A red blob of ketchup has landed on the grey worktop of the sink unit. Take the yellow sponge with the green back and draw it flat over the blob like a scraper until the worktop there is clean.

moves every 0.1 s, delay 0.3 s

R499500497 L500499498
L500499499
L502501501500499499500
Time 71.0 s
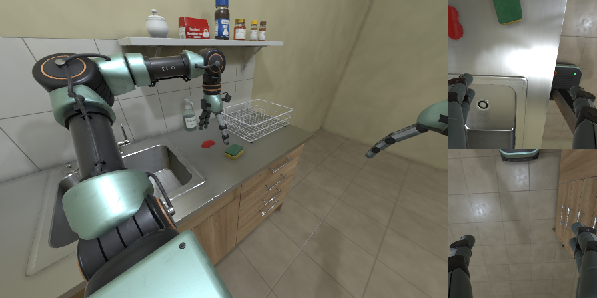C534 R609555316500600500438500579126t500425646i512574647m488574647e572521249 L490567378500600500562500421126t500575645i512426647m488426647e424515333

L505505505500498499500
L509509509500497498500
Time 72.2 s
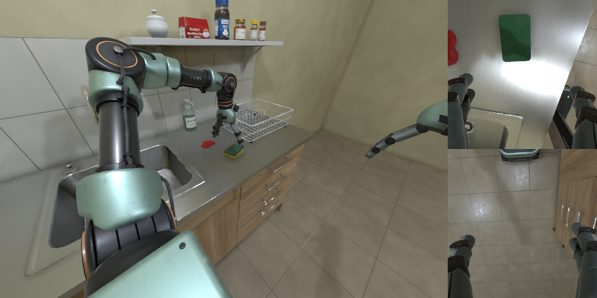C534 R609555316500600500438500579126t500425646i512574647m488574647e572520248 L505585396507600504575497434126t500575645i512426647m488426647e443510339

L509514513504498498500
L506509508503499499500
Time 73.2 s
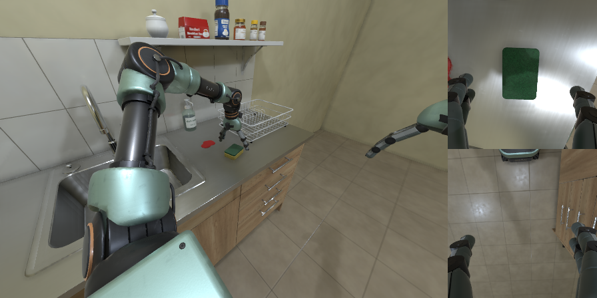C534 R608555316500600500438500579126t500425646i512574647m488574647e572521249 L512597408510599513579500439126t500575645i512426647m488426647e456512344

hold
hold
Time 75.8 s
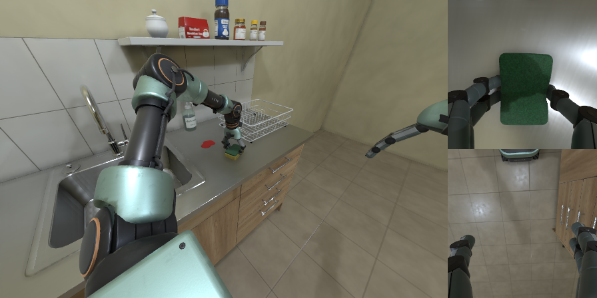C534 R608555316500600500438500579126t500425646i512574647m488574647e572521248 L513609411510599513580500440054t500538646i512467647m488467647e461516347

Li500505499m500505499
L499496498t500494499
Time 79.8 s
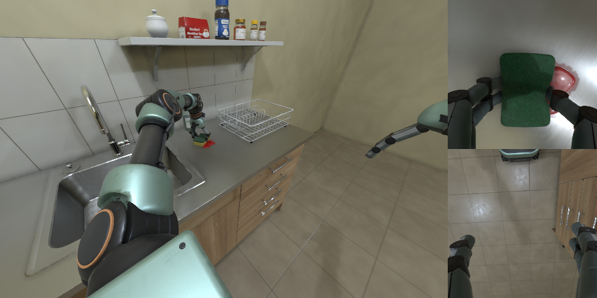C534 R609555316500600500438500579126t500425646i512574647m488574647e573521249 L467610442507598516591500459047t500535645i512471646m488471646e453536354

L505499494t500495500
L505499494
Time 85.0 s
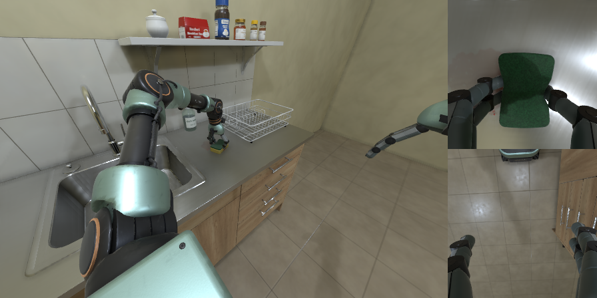C534 R609555316500600500438500579126t500425646i512574647m488574647e573521249 L493611424510598515583500444045t500534645i512472647m488472647e451525350

L505499495
L505499495
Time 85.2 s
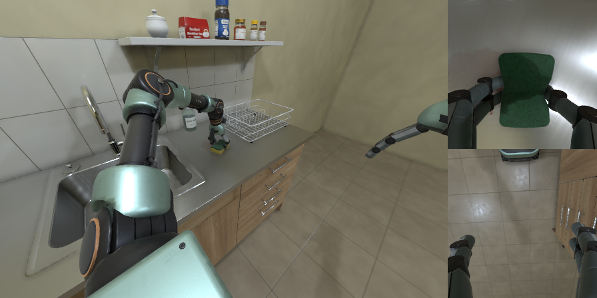C534 R609555316500600500438500579126t500425646i512574647m488574647e573521249 L495611423510598515583500444045t500534645i512472647m488472647e451524350

L505499495
L505499495
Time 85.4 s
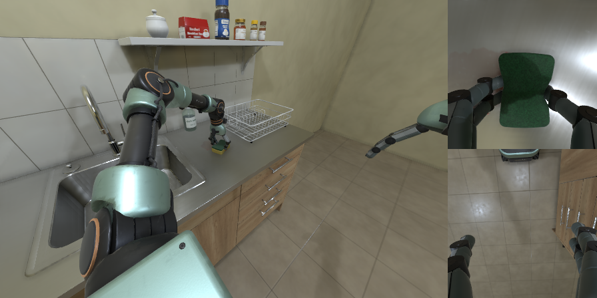C534 R609555316500600500438500579126t500425646i512574647m488574647e573521249 L496611423510598515583500444045t500534645i512472647m488472647e451524350

L505499495
L505499495
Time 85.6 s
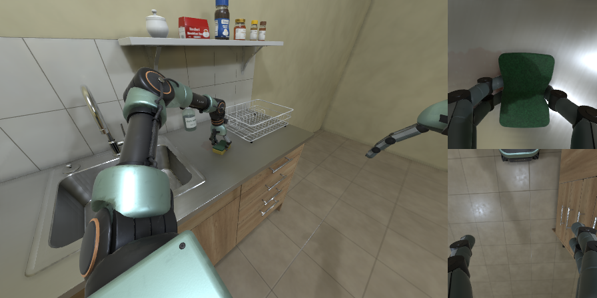C534 R609555316500600500438500579126t500425646i512574647m488574647e573521249 L497611422510598515583500444045t500534645i512472647m488472647e452524350

L505499495
L505499495
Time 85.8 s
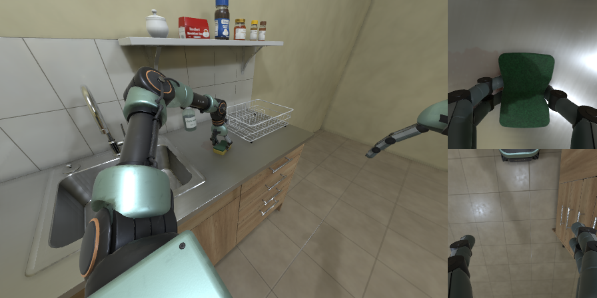C534 R609555316500600500438500579126t500425646i512574647m488574647e573521249 L498611421510598515583500444045t500534645i512472647m488472647e452523349

L505499495
L505499495
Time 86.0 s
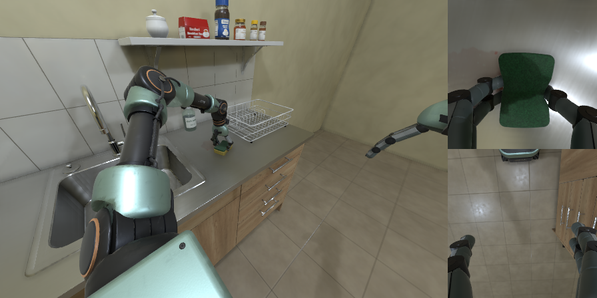C534 R609555316500600500438500579126t500425646i512574647m488574647e573521249 L499611420510598515583500444045t500534645i512472647m488472647e453523349

L505500494
L505500494
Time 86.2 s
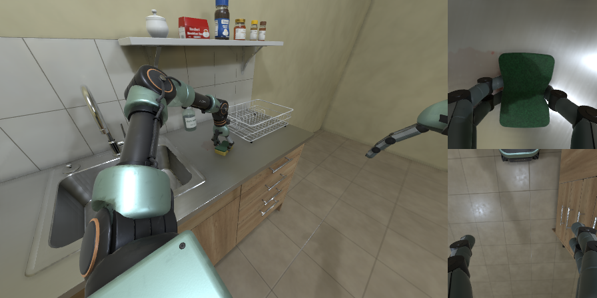C534 R609555316500600500438500579126t500425646i512574647m488574647e573521249 L500610420510598515583500444045t500534645i512472647m488472647e453522349

L505499495
L505499495
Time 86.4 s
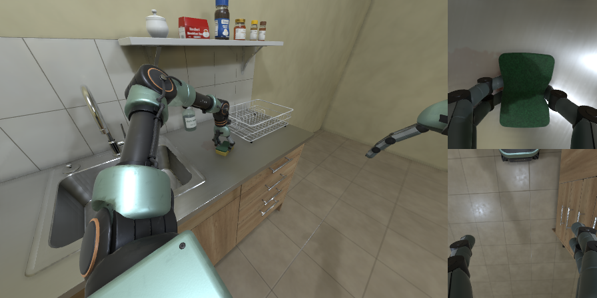C534 R609555316500600500438500579126t500425646i512574647m488574647e573521249 L501611419510598515583500444045t500534645i512472647m488472647e454522349

L505499495
L505499495
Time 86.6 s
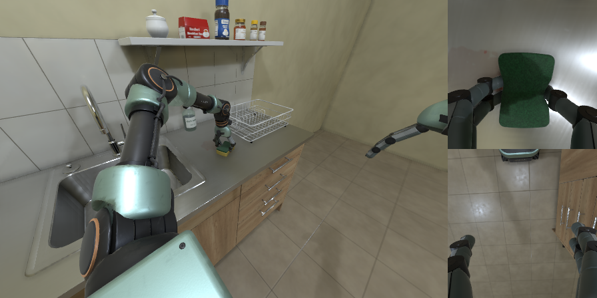C534 R609555316500600500438500579126t500425646i512574647m488574647e573521249 L502611418510598515583500444045t500534645i512472647m488472647e454521349

L505499495
L505499495
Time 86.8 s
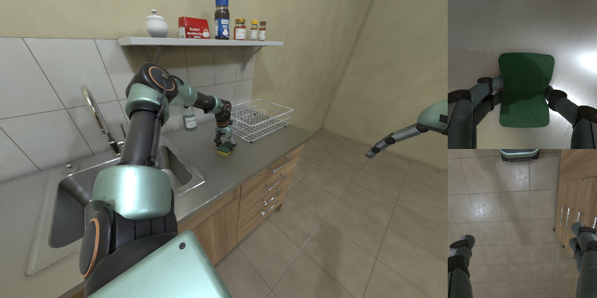C534 R609555316500600500438500579126t500425646i512574647m488574647e573521249 L503611418510598515583500444045t500534645i512472647m488472647e455521349

L505499495
L505499495
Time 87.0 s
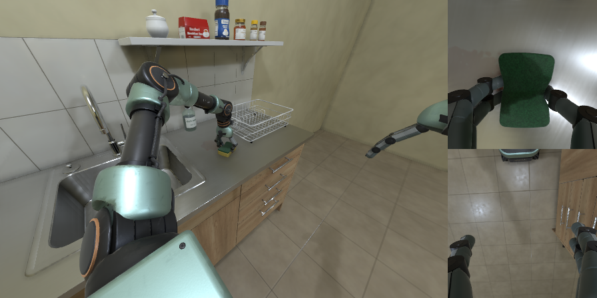C534 R609555316500600500438500579126t500425646i512574647m488574647e573521249 L504611417510598515583500444045t500534645i512472647m488472647e455521349

L505500495
L505500495
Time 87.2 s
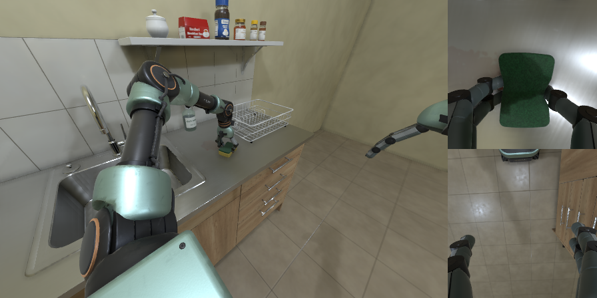C534 R609555316500600500438500579126t500425646i512574647m488574647e573521249 L505610416510598515583500444045t500534645i512472647m488472647e456520349

L505499495
L505499495
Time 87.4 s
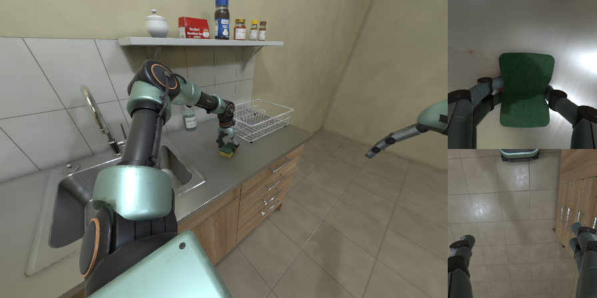C534 R609555316500600500438500579126t500425646i512574647m488574647e573521249 L506610416510598515583500444045t500534645i512472647m488472647e457520348

L505499495
L505499495
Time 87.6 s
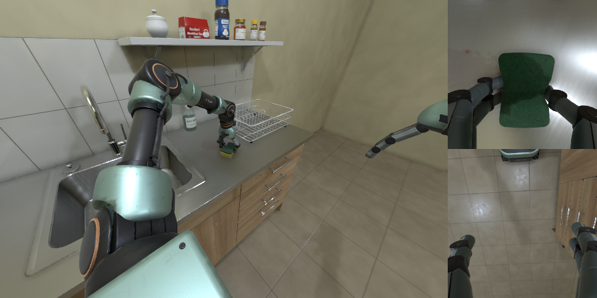C534 R609555316500600500438500579126t500425646i512574647m488574647e573521249 L507611415510598515583500444045t500534645i512472647m488472647e458519348

L505500495
L504500495
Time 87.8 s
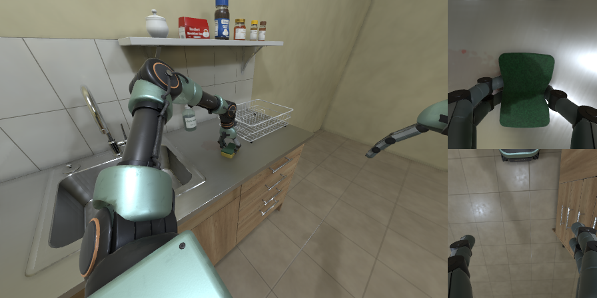C534 R609555316500600500438500579126t500425646i512574647m488574647e573521249 L508610414510598515583500444045t500534645i512472647m488472647e458519348

L504499495
L505499495
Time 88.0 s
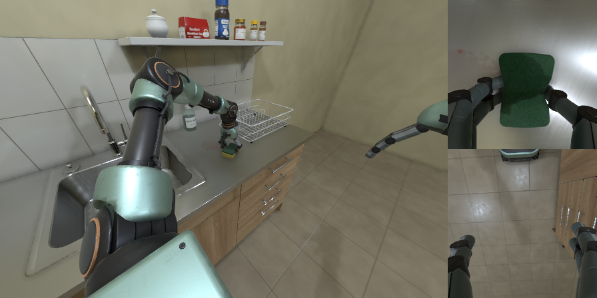C534 R609555316500600500438500579126t500425646i512574647m488574647e572521249 L509610414510598515583500444045t500534645i512472647m488472647e459518348

L505499495
L505500494
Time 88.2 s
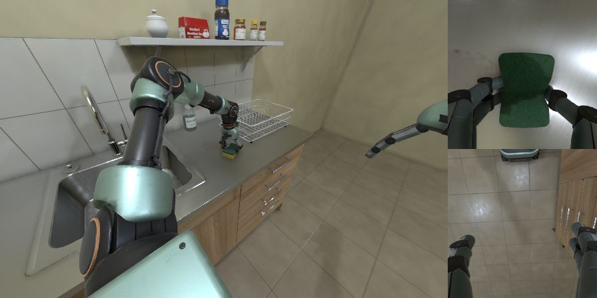C534 R609555316500600500438500579126t500425646i512574647m488574647e572521249 L510611413510598515583500444045t500534645i512472647m488472647e459518348

L505500495
L503499496
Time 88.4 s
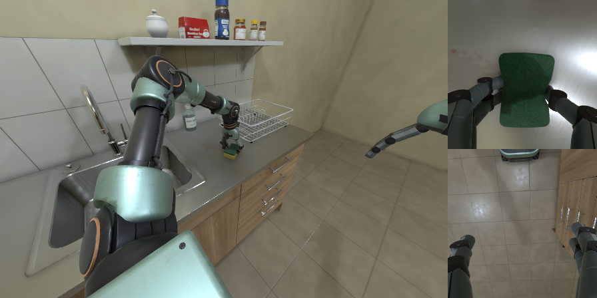C534 R609555316500600500438500579126t500425646i512574647m488574647e573521249 L511610412510598515583500444045t500534645i512472647m488472647e460517348

hold
hold
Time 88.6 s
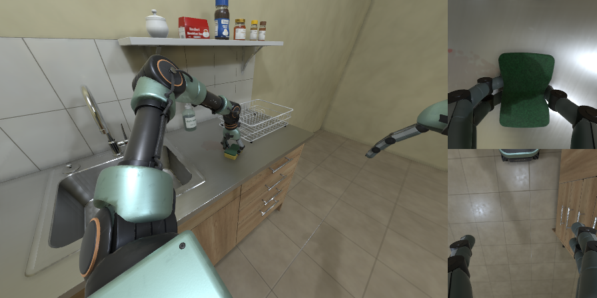C534 R608555316500600500438500579126t500425646i512574647m488574647e572521249 L512611411510598515583500444045t500534645i512472647m488472647e461517347

hold
hold
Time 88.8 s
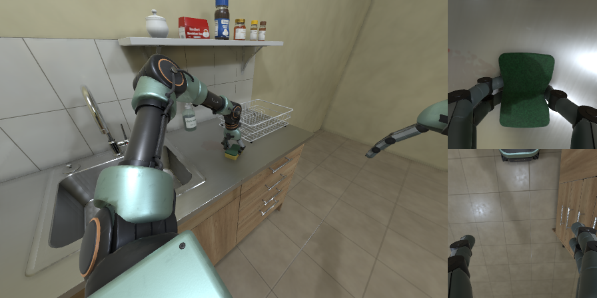C534 R609555316500600500438500579126t500425646i512574647m488574647e572521249 L513610411510598515583500444045t500534645i512472647m488472647e461517347

hold
hold
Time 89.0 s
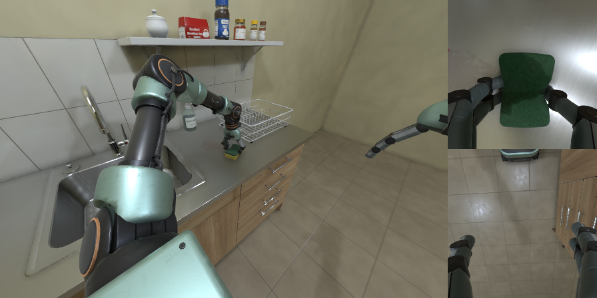C534 R608555316500600500438500579126t500425646i512574647m488574647e572521249 L513610411510598515583500444045t500534645i512472647m488472647e461517347

L498495499
L495490501
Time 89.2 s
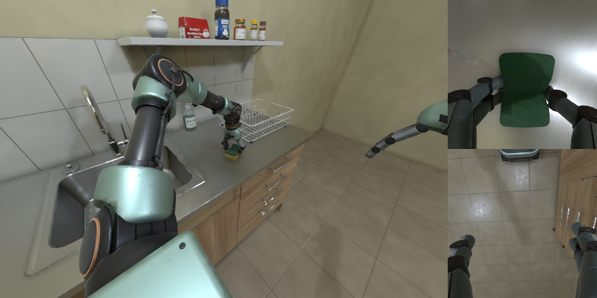C534 R608555316500600500438500579126t500425646i512574647m488574647e572521249 L513610411510598515583500444045t500534645i512472647m488472647e461517347

L485484507
L473482513500499500500i500505499
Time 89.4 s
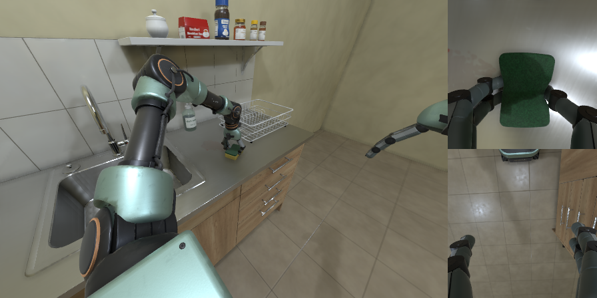C534 R608555316500600500438500579126t500425646i512574647m488574647e572521249 L513610411510598514583500444045t500534645i512472647m488472647e461517347

L461487518
L453493522500498500500
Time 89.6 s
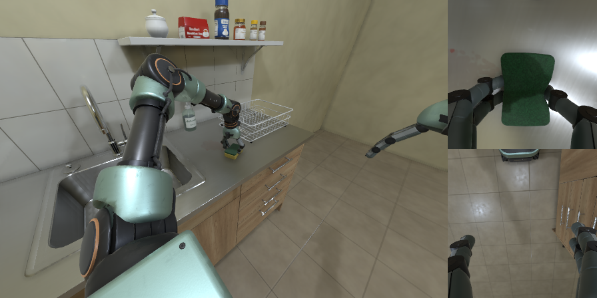C534 R609555316500600500438500579126t500425646i512574647m488574647e572521248 L510607412510598514583500444045t500534645i512472647m488472647e458517347

L449497524
L452500523500498501500
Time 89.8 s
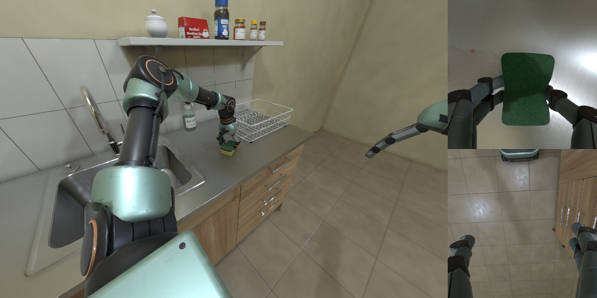C534 R608555316500600500438500579126t500425646i512574647m488574647e572521249 L505605415510598514583500445045t500534645i512472647m488472647e455517347

L460506519
L471511513
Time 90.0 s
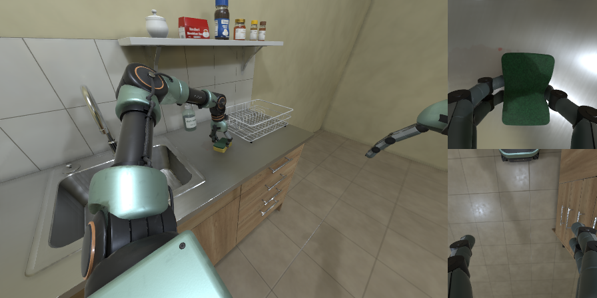C534 R608555316500600500438500579126t500425646i512574647m488574647e572521249 L495604421510598514584499446045t500534645i512472647m488472647e449521348

L484513507
L494511502
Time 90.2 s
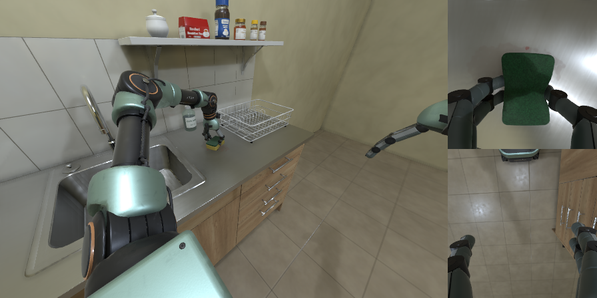C534 R609555316500600500438500579126t500425646i512574647m488574647e573521248 L485605426510598514585499447045t500534645i512472647m488472647e444525348

L501506499501499500500
L505502498
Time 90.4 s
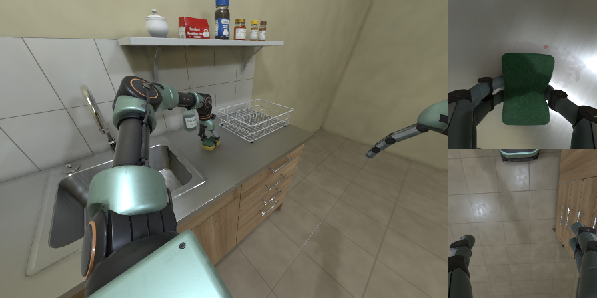C534 R609555316500600500438500579126t500425646i512574647m488574647e573521248 L480608428510599514585499447045t500534645i512472647m488472647e443528349

L508501498
L509500498
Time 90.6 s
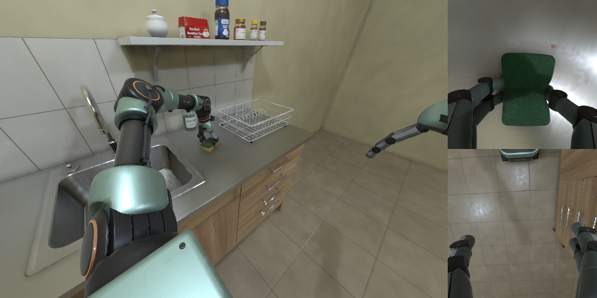C534 R609555316500600500438500579126t500425646i512574647m488574647e573521248 L479610429509599514585500447045t500534645i512472646m488472647e443529350

L509500498
L509500497
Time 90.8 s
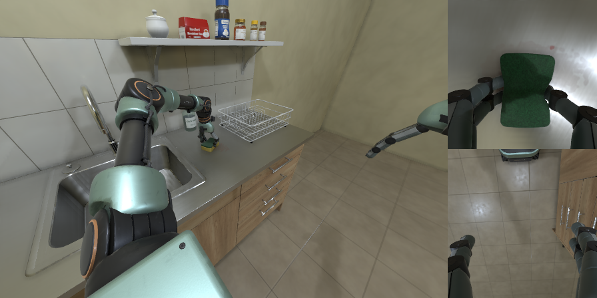C534 R609555316500600500438500579126t500425646i512574647m488574647e573521249 L481610429509598515585500448045t500534645i512472646m488472647e445529350

L509499497500500500500
L509499498
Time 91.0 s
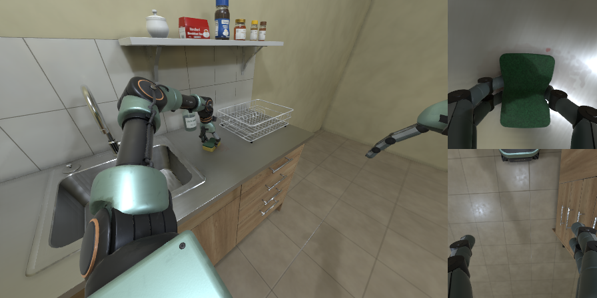C534 R609555316500600500438500579126t500425646i512574647m488574647e573521249 L482610429509598515585500448045t500534645i512472646m488472647e446529350

L509499498
L509499498
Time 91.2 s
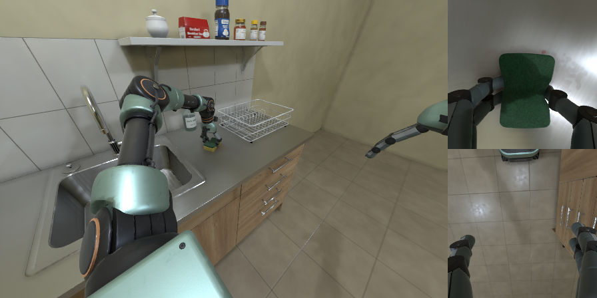C534 R609555316500600500438500579126t500425646i512574647m488574647e573521249 L484611429509598515585500448045t500534645i512472646m488472647e447528350

L509500497
L508500498
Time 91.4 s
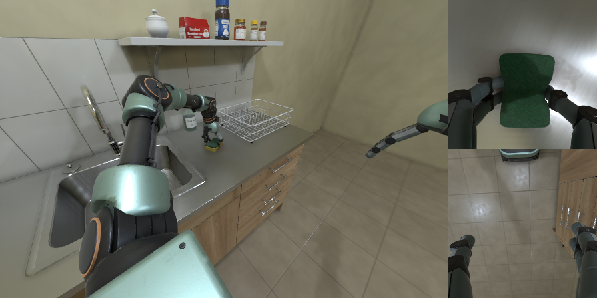C534 R609555316500600500438500579126t500425646i512574647m488574647e573521249 L486611429509598515585500448045t500534645i512472646m488472647e449528351

L508499498
L508499498
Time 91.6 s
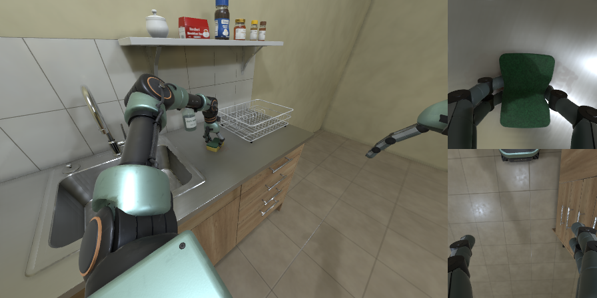C534 R609555316500600500438500579126t500425646i512574647m488574647e573521249 L488610429509598515585500448045t500534645i512472646m488472647e451527351

L509499498
L509499497
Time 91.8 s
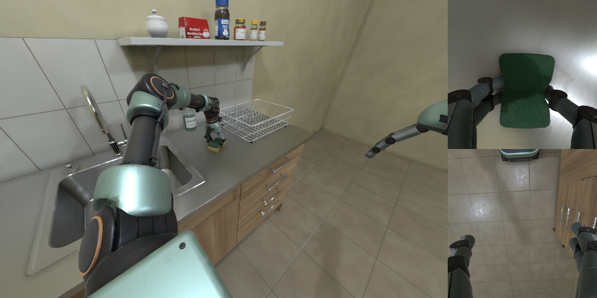C534 R609555316500600500438500579126t500425646i512574647m488574647e573521249 L489611429509598515585500448045t500534645i512472646m488472647e452527351

L509499496
L509499494500501500500
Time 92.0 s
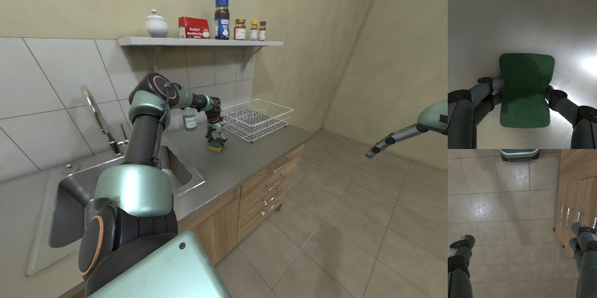C534 R609555316500600500438500579126t500425646i512574647m488574647e573521249 L491611429509598515585500448045t500534645i512472646m488472647e454526351

L511499490
L512499488500501500500
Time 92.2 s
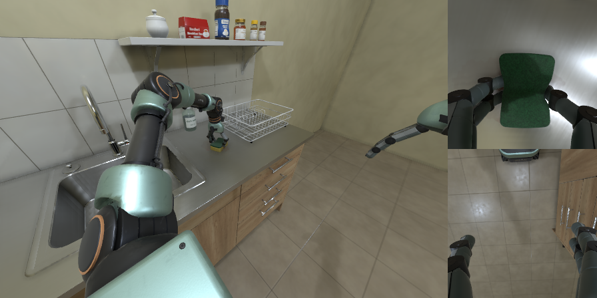C534 R609555316500600500438500579126t500425646i512574647m488574647e573521249 L493610428509598515585500448045t500534645i512472646m488472647e456526351

L512499487500502500500
L512499487
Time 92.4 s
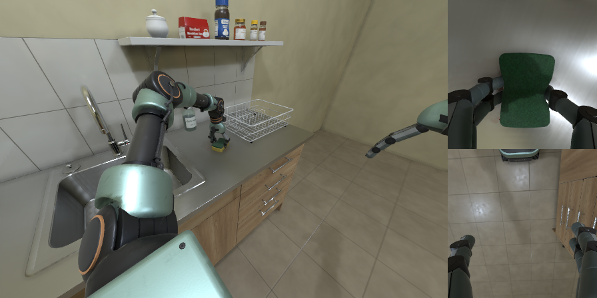C534 R609555316500600500438500579126t500425646i512574647m488574647e573521248 L495610427509599515585500447045t500534645i512472646m488472647e457525351

L512500486500502500500
L512500486
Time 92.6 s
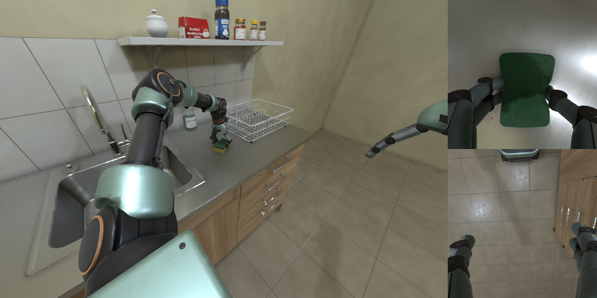C534 R609555316500600500438500579126t500425646i512574647m488574647e573521248 L498610425509599515584500446045t500534645i512472646m488472647e457524351

L512499487500501499500
L512499487500501499500
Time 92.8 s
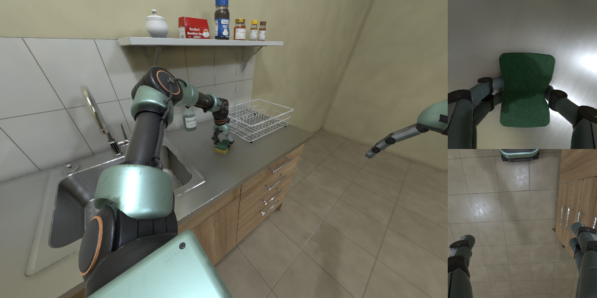C534 R609555316500600500438500579126t500425646i512574647m488574647e572521248 L500610423509599515584500445045t500534645i512472646m488472647e457523350

L510499487500502500500
L509499488
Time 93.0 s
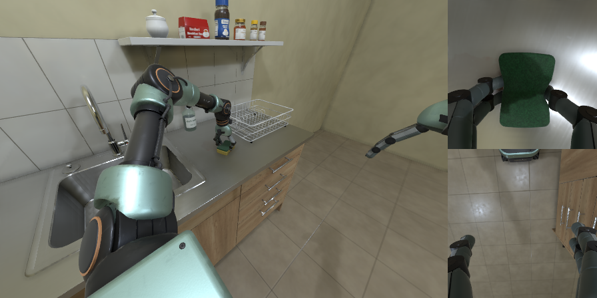C534 R609555316500600500438500579126t500425646i512574647m488574647e572521249 L503611420509599515583501444045t500534645i512472646m488472647e457522350

L508499489
L508500488500501500500
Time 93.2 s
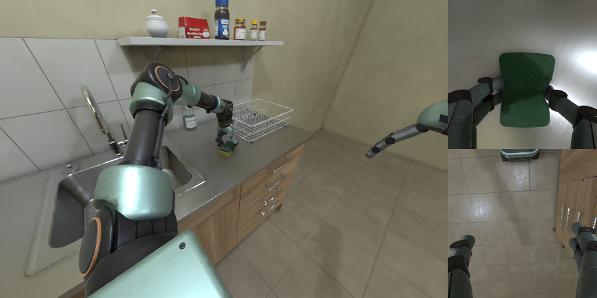C534 R609555316500600500438500579126t500425646i512574647m488574647e572521249 L506611417510598515582500443045t500534645i512472646m488472647e458520349

L507499488
L507499488
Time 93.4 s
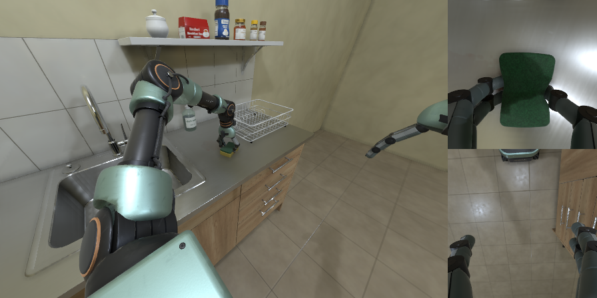C534 R609555316500600500438500579126t500425646i512574647m488574647e572521249 L507610416509598515582501443045t500534645i512472646m488472647e458520349

L507499489500501499500
L507500489
